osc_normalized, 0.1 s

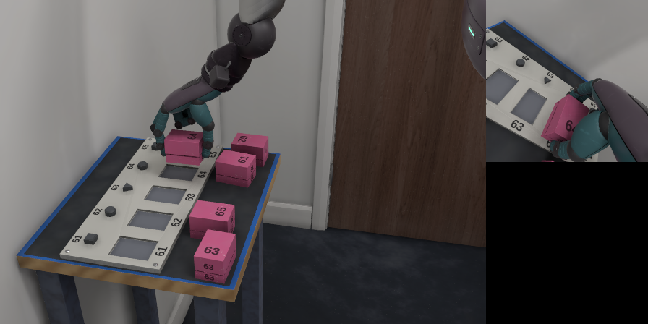R 568 -51 61, 0 7 -100, 100 3 0, 56, tips 15 11 125, 23 82 126, 7 82 125, -10 42 57, -22 42 51. Base. Camera 260 761 572, 21 -82 -53, -97 -24 -1

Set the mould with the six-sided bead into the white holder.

[0.022, -0.016, -0.055, 0.000, 0.000, 0.000, 0.15, 0.000, 0.000, 0.000, 0.000, 0.000, 0.000, 0.000, 0.000, 0.000, 0.000, 0.000, 0.000, 0.000, 0.000, 0.000, 0.000, 0.000, 0.000]
